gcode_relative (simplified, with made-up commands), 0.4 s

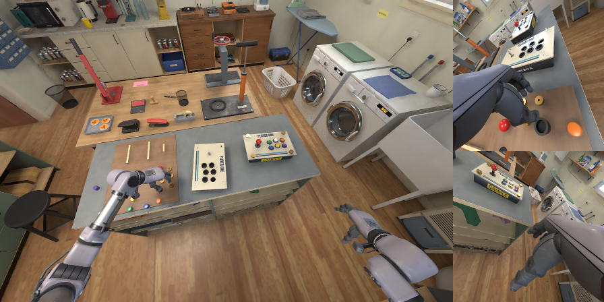R 399 -420 194, 0 0 -100, 100 0 0, 96, tips 15 -12 123, 26 105 124, 5 106 125, -16 106 122, -40 102 103. L 444 400 87, 0 0 -100, -75 66 0, 41, tips 15 -19 124, 23 -75 125, 5 -75 125, -11 -40 66, -27 -38 59. Base. Head 11 57. Camera 228 14 855, 53 11 -84, 20 -98 0

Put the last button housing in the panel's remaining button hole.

T2 G91 G1 X-15.5 Y30.7 Z-11.3 A0.0 B0.0 C0.0 S40.3
